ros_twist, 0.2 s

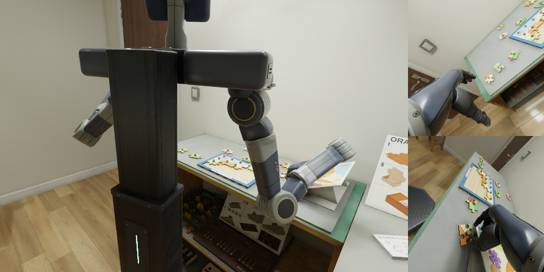R 320 -375 52, 2 3 -100, 47 88 4, 13, tips 15 27 124, 15 67 126, 7 43 75, -10 40 66, -22 39 59. L 401 409 193, 3 -2 -100, -91 42 -4, 96, tips 15 12 123, 21 -106 124, 4 -106 125, -13 -107 122, -28 -104 102. Base. Camera -530 -343 518, 87 38 -32, 42 -91 4

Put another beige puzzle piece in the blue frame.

right_twist: {linear: {x: -0.019, y: -0.009, z: -0.021}, angular: {x: 0.00, y: 0.00, z: 0.00}}
right_gripper: {position: 0.013}
right_thumb: {thumb_x: 0.000, thumb_y: 0.000, thumb_z: 0.000}
right_index: {index_x: 0.000, index_y: 0.000, index_z: 0.000}
right_middle: {middle_x: 0.000, middle_y: 0.000, middle_z: 0.000}
right_ring: {ring_x: 0.000, ring_y: 0.000, ring_z: 0.000}
right_little: {little_x: 0.000, little_y: 0.000, little_z: 0.000}
left_twist: {linear: {x: 0.000, y: 0.000, z: 0.000}, angular: {x: 0.00, y: 0.00, z: 0.00}}
left_gripper: {position: 0.096}
left_thumb: {thumb_x: 0.000, thumb_y: 0.000, thumb_z: 0.000}
left_index: {index_x: 0.000, index_y: 0.000, index_z: 0.000}
left_middle: {middle_x: 0.000, middle_y: 0.000, middle_z: 0.000}
left_ring: {ring_x: 0.000, ring_y: 0.000, ring_z: 0.000}
left_little: {little_x: 0.000, little_y: 0.000, little_z: 0.000}
cmd_vel: {linear: {x: 0.000, y: 0.000}, angular: {z: 0.00}}
